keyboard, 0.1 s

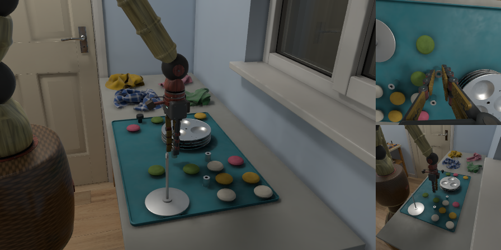R -32 548 966, 0 100 -1, -38 1 92, 18. Base. Camera 617, 1 43 90, 100 -3 0

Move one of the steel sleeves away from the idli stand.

> a1 f4 w2 x8
